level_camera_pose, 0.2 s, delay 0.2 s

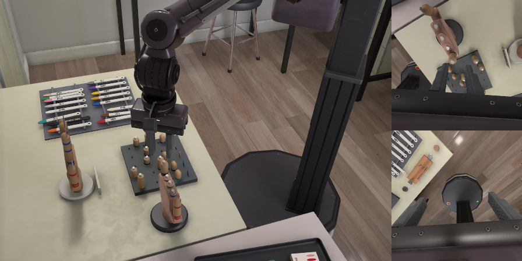R -32 483 1325, 0 100 0, 37 0 93, 110. L -57 659 686, 0 100 0, -98 0 21, 28. Base. Camera 1626, 2 66 75, 100 -3 0
R492621581500600500537500593110 L486665422500600500402500521028 B500500500

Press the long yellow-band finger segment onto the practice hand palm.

L478669428501600500400501499028
